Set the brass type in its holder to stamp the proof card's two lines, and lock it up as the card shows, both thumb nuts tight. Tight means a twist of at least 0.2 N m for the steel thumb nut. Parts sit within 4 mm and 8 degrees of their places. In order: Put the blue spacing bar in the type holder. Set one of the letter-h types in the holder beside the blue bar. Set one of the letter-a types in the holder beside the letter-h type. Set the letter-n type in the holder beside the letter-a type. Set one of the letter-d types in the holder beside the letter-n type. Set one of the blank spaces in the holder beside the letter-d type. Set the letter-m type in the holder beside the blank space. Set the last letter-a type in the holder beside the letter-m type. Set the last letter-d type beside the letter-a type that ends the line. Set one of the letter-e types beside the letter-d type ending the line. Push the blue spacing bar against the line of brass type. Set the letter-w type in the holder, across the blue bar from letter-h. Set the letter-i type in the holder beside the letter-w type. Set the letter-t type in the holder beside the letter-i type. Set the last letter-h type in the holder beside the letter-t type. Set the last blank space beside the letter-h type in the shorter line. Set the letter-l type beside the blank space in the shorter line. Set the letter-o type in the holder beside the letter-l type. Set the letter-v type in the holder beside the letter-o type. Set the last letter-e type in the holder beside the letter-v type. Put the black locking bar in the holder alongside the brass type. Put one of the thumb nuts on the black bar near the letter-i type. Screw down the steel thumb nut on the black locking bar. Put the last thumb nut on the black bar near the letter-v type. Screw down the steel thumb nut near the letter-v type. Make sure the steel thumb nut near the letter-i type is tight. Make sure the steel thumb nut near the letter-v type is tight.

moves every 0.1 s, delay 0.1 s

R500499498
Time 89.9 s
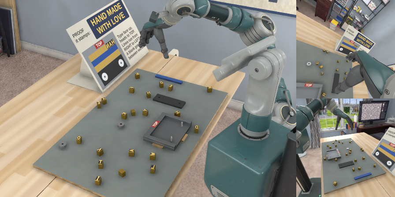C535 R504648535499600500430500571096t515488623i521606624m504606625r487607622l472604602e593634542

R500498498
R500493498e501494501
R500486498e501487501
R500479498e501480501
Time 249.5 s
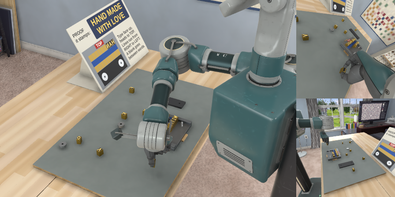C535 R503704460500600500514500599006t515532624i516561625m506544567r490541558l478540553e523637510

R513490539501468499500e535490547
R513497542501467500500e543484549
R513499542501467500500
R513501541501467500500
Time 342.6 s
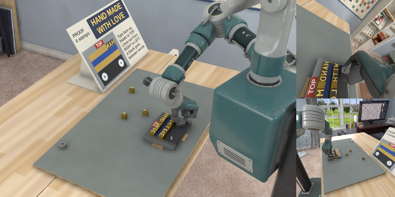C535 R529709512502600502582498558009t513529624i516564625m507544569r490540561l479540555e560624543

R500499498500479500500i500501500
R500499498500453500500t500498500i500502500e496486496
R500499498500440500500t500498500i500502500
R501499498501438500500t499497500i500502500
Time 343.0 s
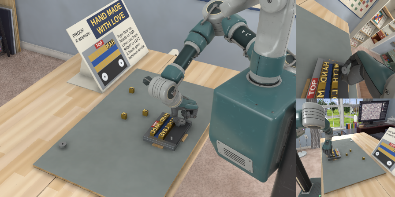C535 R529709512501600502570498571013t513527624i516566625m507544571r490540563l479539557e559621543

R501500499501439500500t500498500e514480502
R501500499501443500500t502504500i499497500m499500503r500500503l500500503e527489509
R500499498501463500500t502506500i499495500e526500511
R501500498500485500500i500495500
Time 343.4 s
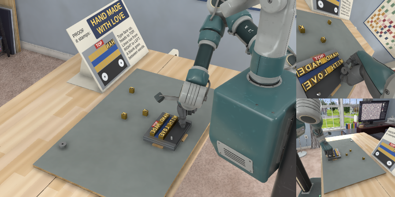C535 R529709512499600503492497600015t513526624i515568625m507544571r490540564l479539557e565614544

Rt501501500i500499500
R499500499500504500500t501506498i501494498r500500499l500500499
R499500499500524501500t501511497i502488497m500500497r500500497l500500497
R499500499500547501500t501515495i502485495l501500497
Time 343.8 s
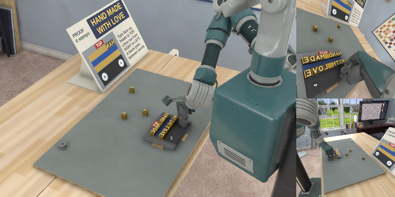C535 R530708512499600503480497598011t514528625i515565626m506544574r490540566l479539559e568616545

R499500499500560500500t502515496m500500497r500500497e480521496
R499500499500563499500t503515496m500500497r500500497l501501498
R500499499500563499500i502487496m500500497l501500498e490506496
R500499499500559500500t503511497i502490497m500500498
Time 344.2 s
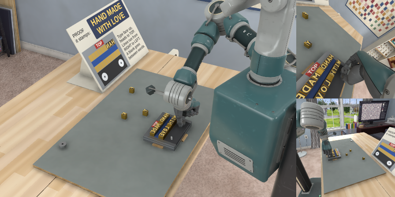C535 R529709512500600503551497586010t513529624i515564625m506544570r490540562l479539556e561623544

R500499499500539500500t500504499i500497499m500500501r500500501l500500501e501501500
R500499499499513500500t500499500i500501500m500500502
R500499499500479500500t500498500
R500499498501453500500t500498500i500501500l500500501
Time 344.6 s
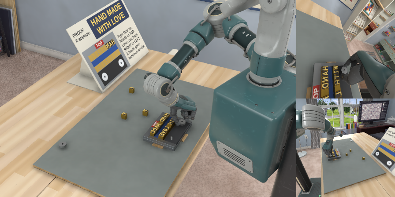C535 R529709512502600501589498546011t513529624i515565625m506544569r490540562l479539555e560624544

R500499498501441500500t500498500i500502500
R500499498501439500500t500498500e506479500
R501500499501439500500i500502500
R501500498501442500500t502503500i500498500m500499504r500500504l500499503e524483507
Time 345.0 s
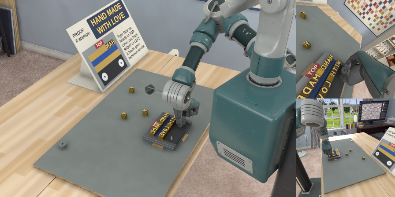C535 R529709512500600503534497594015t513526624i515567625m506544570r490540562l479540557e560618543

R501500498500462500500t502505500i500496500
R500499498
R499499499500497500500t500499500i500495500
R498500498500504500500t500504499i500497499
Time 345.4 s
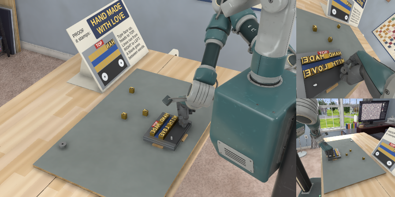C535 R530709512498600503479497598011t515528624i515565626m506543574r490540566l479539560e567614544

R499500499500525500500t501509497i501491497m500500498r500501498l500501498
R499500499500547500500t501516496i502487496m500500497r500500497l501500497
R499500499500559500500t502515496l501501497
R500499499500562500500m500500497r500500497l501501497
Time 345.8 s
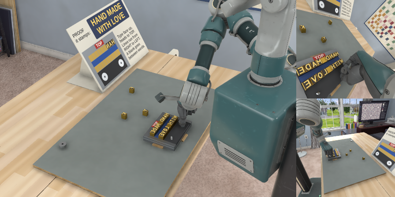C535 R530709512499600503500497600010t514529624i515564625m506543573r490540565l478539559e563618544

R500499499500563500500i502487496m500500497r500500497
R500500499500559500500t503510498i501490497m500500498r500500498e501515502
R500499499500539500500t501503499i500497499m500500501r500500501l500499501
R500499499500513500500t500499500i500501500m500500502r500500502
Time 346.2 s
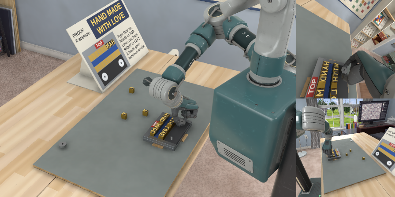C535 R529709512501600502581498558009t513530624i516564625m506543569r491540561l479540555e561626544

R500499498500480500500t500499500i500501500
R500499498500454500500t500498500i500502500
R500499498501441500500t500498500i500502500
R501500498501438500500t499498500
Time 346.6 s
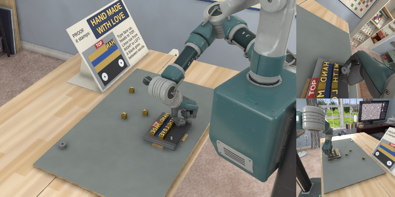C535 R529709512501600502570498571012t513527624i515566625m506543571r491540563l479539556e561625544

R501500499501438500500t500499500i500502500e515478502
R501500499501443500500t502503500i499498500m500500503r499500503l500500503
R500499498501463500500t503505500i500495500
R500499498500485500500t502500500i500495500
